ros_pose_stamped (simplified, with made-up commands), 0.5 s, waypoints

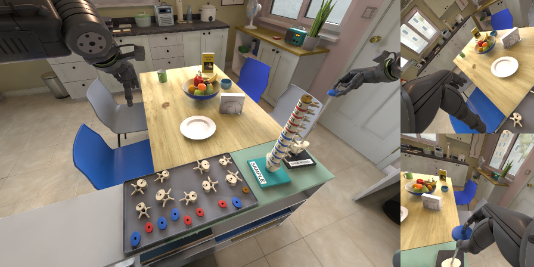R 578 -571 376, 17 41 -90, 92 -40 -1, 19, tips 12 16 104, 13 59 105, 6 37 57, -8 35 50, -18 34 46. L 555 119 435, 0 0 -100, -100 0 0, 81, tips 13 10 103, 18 -89 104, 3 -90 105, -11 -90 102, -24 -88 86. Base. Head -8 44. Camera 135 -13 664, 71 -10 -70, -14 -99 0
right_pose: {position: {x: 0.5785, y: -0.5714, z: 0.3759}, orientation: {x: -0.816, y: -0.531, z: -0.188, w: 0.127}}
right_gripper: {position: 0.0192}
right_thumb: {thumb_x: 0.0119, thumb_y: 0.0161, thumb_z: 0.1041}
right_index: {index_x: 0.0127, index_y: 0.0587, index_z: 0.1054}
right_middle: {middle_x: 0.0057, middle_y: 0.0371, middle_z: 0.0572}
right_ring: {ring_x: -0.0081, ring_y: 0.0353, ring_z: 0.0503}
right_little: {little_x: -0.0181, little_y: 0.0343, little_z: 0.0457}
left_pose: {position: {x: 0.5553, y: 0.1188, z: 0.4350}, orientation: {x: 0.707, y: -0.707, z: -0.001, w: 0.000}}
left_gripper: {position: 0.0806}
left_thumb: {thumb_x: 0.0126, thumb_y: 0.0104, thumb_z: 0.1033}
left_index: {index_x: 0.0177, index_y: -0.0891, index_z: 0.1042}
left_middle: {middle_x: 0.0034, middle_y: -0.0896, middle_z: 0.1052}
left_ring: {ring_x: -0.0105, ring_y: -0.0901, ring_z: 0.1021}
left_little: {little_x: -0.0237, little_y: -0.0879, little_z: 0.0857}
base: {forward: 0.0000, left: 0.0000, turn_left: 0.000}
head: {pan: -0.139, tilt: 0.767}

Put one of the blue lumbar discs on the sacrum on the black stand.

right_pose: {position: {x: 0.5779, y: -0.5713, z: 0.2399}, orientation: {x: -0.817, y: -0.532, z: -0.185, w: 0.123}}
right_gripper: {position: 0.0045}
right_thumb: {thumb_x: 0.0132, thumb_y: 0.0220, thumb_z: 0.1036}
right_index: {index_x: 0.0134, index_y: 0.0532, index_z: 0.1044}
right_middle: {middle_x: 0.0057, middle_y: 0.0371, middle_z: 0.0569}
right_little: {little_x: -0.0174, little_y: 0.0342, little_z: 0.0449}
left_pose: {position: {x: 0.5555, y: 0.1192, z: 0.4346}, orientation: {x: 0.707, y: -0.707, z: -0.001, w: 0.000}}
base: {forward: 0.0000, left: -0.0001, turn_left: 0.000}
head: {pan: -0.157, tilt: 0.762}
